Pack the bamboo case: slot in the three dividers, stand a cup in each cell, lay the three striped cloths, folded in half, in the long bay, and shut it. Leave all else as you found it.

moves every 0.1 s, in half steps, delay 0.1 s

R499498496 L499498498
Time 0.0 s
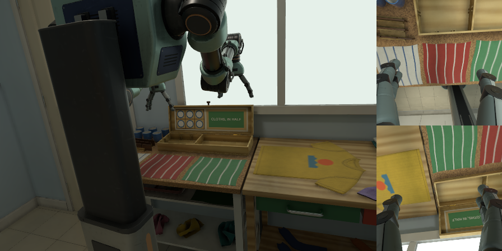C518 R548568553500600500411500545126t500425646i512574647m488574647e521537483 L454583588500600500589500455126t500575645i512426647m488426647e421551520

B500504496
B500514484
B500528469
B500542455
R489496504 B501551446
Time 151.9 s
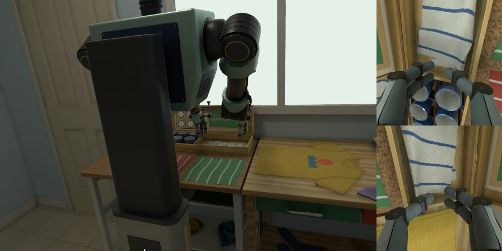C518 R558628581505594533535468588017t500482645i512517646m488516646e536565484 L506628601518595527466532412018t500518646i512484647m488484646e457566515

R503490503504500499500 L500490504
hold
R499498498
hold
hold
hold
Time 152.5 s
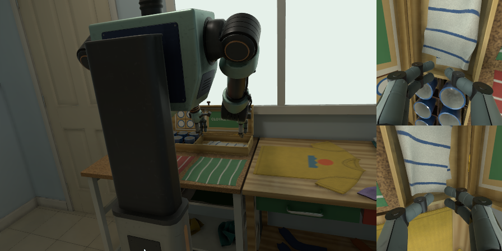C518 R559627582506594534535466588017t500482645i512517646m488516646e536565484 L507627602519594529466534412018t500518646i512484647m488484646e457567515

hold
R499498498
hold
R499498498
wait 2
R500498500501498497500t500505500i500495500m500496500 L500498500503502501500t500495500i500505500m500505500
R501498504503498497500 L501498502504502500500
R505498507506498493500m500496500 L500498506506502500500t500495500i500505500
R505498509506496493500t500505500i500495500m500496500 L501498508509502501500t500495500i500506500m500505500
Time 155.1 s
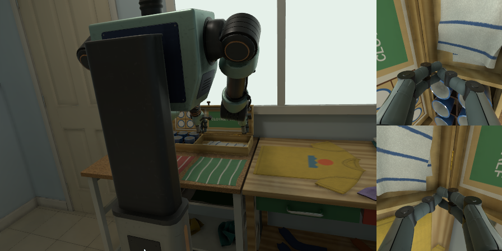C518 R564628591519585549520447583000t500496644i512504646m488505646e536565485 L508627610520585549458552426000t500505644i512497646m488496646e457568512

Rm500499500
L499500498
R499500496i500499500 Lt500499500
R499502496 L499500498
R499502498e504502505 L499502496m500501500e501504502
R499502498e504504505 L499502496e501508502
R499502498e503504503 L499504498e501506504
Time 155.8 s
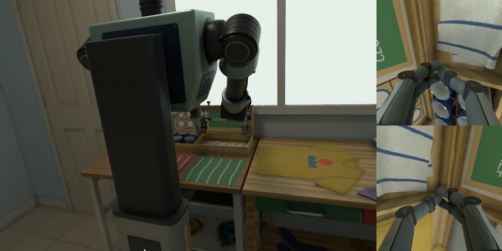C518 R564629591519585549520447583000t500496644i512504646m488504646e536566485 L508629610519585549458552426000t500505644i512497646m488496646e457570512

R499502498e503502503 L499502498e502502506
R499504496e503502503 L499504498e501504504
R499504496e503504503 L499504498e501504504
R499504498e504504505 L499504498t500499500i500501499e501504504
R499504498e504504505 L499504498e501506504
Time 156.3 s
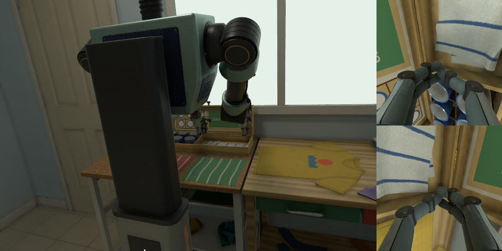C518 R564631591519585549520447583000t500496644i512504646m488504646e536568485 L508630610519585549458552426000t500505644i512497646m488496646e457571512

R499506498e504504505 L499506498e501506504
R499508496e503504503 L499508498e501506504
R499506498i500498500e503504503 L499508498e501506504
R499506498i500498500e504506505 L499506496e501506504
R499506498i500498499e504506505 L499506496e501508504
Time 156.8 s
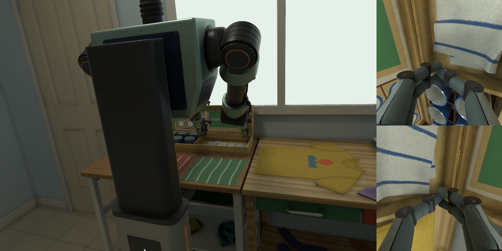C518 R564633591519585549520447583000t500496644i512504647m488504646e536570485 L508633610519585549458552426000t500505644i512497646m488496646e457574512

R499508496e503506503 L499508498e501508504
R499508496t500502500e503506503 L499508498e500508504
R499508498t500501500m500499500e504506505 L497508499e500508504
R499508498e504506505 L497508499e501508504
R501508497e503506503 L499508498e501508504
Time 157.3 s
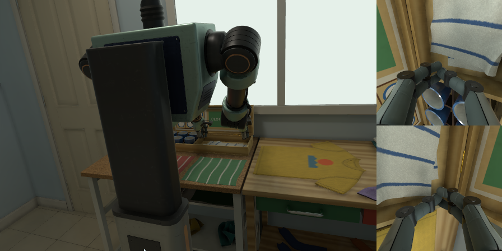C518 R564636591519585549520447583000t500496645i512504646m488504646e536573485 L508636610520585549458552426000t500505644i512497646m488496646e457577512

R500508496e503506503 L499508498e501508504
R499506496e503506503 L499508498e501508504
R499508496e504506505 L499508496e501508504
R499508498e504506505 L499506498e501508504
R499508498e504506505 L499508498e501508504
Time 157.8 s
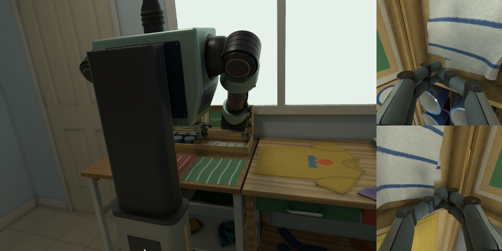C518 R564639591519585549520447583000t500496645i512504646m488504646e536576485 L508639610520585549458552426000t500505644i512497646m488496646e457580512

R499506498e504506505 L499508498e501506504
R499506498i500499499e504504505 L499506498e501506504
R499506498e504504505 L499506498e501506504
R499506498e503504503 L499506498e501506504
R499504496e503504503 L499506498e501504504
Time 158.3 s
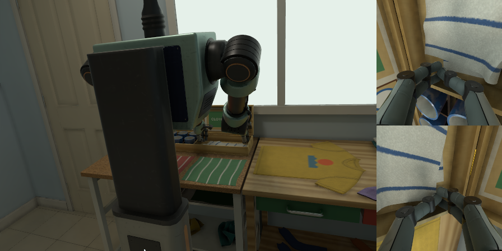C518 R564641591519585549520447583000t500496645i512504646m488504646e536579485 L508641610520585549458552426000t500505644i512497646m488496646e457582512

R499504496m500499499e503504503 L499504498e501504504
R499504498e504502505 L499504498e501504504
R499504498e504502505 L499504496e501504504
R499502498e503502503 L499502496e501502504
R499502496e503502503 L499502498e501502504
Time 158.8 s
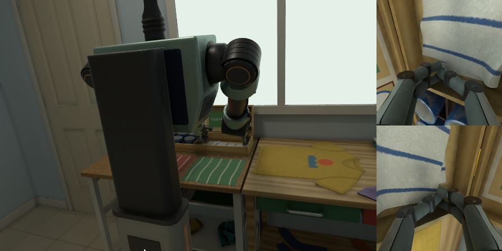C518 R564643591519585549520447583000t500496645i512504646m488504646e536580485 L508643610519585549458552426000t500505644i512497646m488496646e457584512

R499502496e503500503 L499502498
R499502498e504500505 L499502498
hold
R499500498t500502500i500498500 L499500498
hold
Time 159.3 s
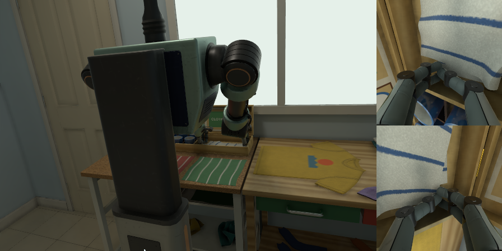C518 R564644591519585549520447583000t500496645i512504646m488504646e536581485 L508644610520585549458552426000t500505644i512497646m488496646e457585512

hold
Rt500501499m500499500
hold
Rt500500499i500499499
hold
Rt500501499i500498499m500498499
Rt500503499
R500500496504500499500 L499500496504500499500
R500502494506498498500 L498504494508500499500
R499504492508498497500 L498504494508500499500
R500502494509500495500t500502500 L499500498506500498500
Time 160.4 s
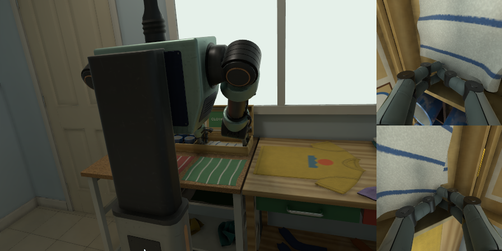C518 R564645590520583552518445581000t500496645i512504646m488504646e535583483 L508645609520583552458555428000t500505644i512497646m488496646e457586510

R500502496i500497499
R499500498502500499500t500509496i500492497m500493497
Rt500517490i500485493m500486494
Rt500523485i500481489m500482490
hold
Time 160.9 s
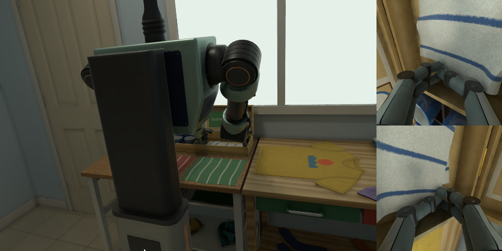C518 R564645590521581555518442579000t500499643i512501646m488502645e534584481 L508645610520582553459557429000t500505644i512497646m488496646e457586509

Rt500520487
Ri500483491 L499498496
R499500498 L499500496
R499502498t500508496i500493497m500493497 L499502498
R501502497t500512494i500489495m500490496
R501504497t500519487i500483490m500484491 L499500498t500493497i500506498m500505498
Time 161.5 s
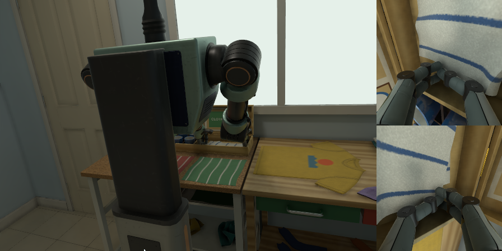C518 R564646590521581555518442579000t500499644i512502646m488502646e534584481 L508645610520582553459557429000t500505644i512496646m488496646e457586509

R499504498t500520487 L499502498t500485492i500513494m500511494
R499506496t500520487 Lt500479487i500518491m500517491
Lt500480487i500517491
Lt500481488
Ri500483491 Li500516491
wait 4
L499500498
R499504498500500500500 L501502502502500499500
R498506501 L501502504
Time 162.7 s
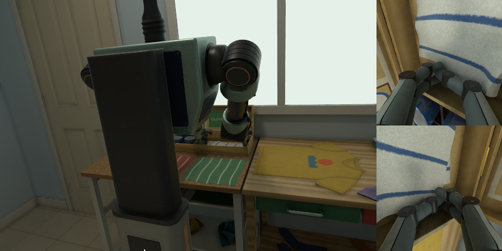C518 R564646590521581555518441579000t500501643i512501645m488501645e535584482 L508646610521582553459557429000t500501643i512499645m488498645e457586510

R499506503 L504502505502500499500
R500504504500500500500 L505502507502500499500
R500506504 L505502507502500499500
R500506504 L503502508502500499500
R499506503500500500500 L502502506502500499500
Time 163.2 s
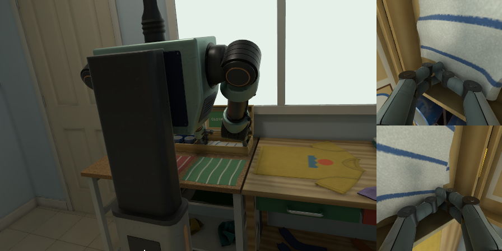C518 R565646592521580556518440578000t500500643i512501645m488501645e535583483 L509646611522581555459559430000t500501643i512499645m488498645e457585511

R499504503502500499500 L502502506502500499500
R499504503 L505502507502500499500
R500504504 L505502507502500499500
R500506504499500498500 L504502505504500499500
R499506503 L501502504
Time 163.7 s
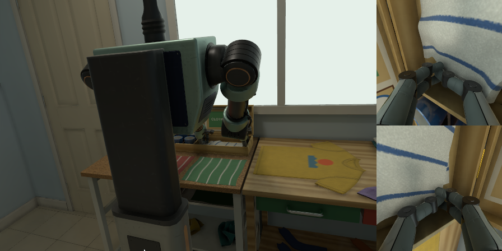C518 R565646593522579557517439578000t500500643i512501645m488501645e536582484 L510646613522579557460561431000t500501643i512499645m488498645e457584512

R497504499500500500500 L501502502
hold
hold
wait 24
R498506494 L498502494498500501500
R497504492496500501500 L497502491
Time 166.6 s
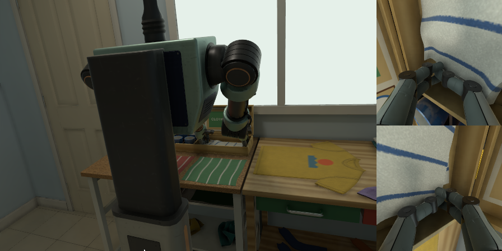C518 R565646594522579558517439577000t500500643i512501645m488501645e536582484 L510646614523579557460561432000t500501643i512499645m488498645e457584513

R497504491 L496502489496500501500
R497506491 L496502489
R496506489496500501500 L496502489
R496504489 L495502487496500501500
R496506489496500501500 L494502489
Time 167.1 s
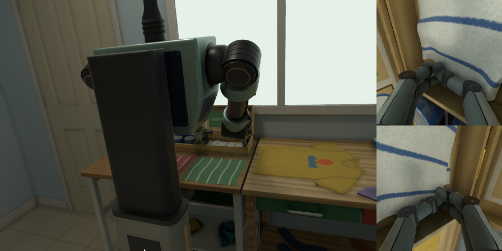C518 R564646592522580556518441579000t500501643i512501646m488501645e535583483 L509646611522580556460559430000t500500643i512499645m488498645e457586511

R495506491496500501500 L494502489
R494506489 L494502489497500503500
R496506489496500501500 L496502489
R496506489 L496502489496500501500
R496506489496500500500 L496502489
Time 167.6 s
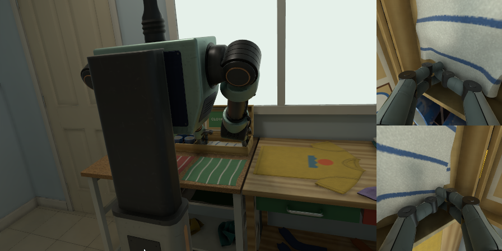C518 R564646591521581555518442579000t500501643i512501646m488501645e535583482 L508646609521582554459557429000t500500642i512499645m488498645e456587509

hold
hold
hold
hold
R498506494
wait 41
R499500496496500506500 L499498498496500500500
R500494496495500508500 L499492498491502499500
R501484497493500511500 L501482502489504500500
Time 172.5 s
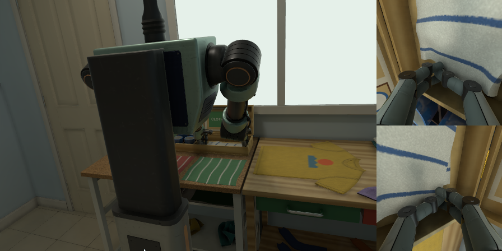C518 R564646590519583552519444581000t500501643i512501645m488501645e535583483 L507646609522583552459556428000t500500642i512499645m488498645e456587510

R502472499492498512500 L503472503487506500500
R501464497490500512500 L505468502489508504500
R500462496490504512500 L505468502490512508500
R502458493492506512500 L507470502491514510500
R501460491491506510500t500504498i500496498m500495498 L508470504493516511500t500484491i500514493m500513493
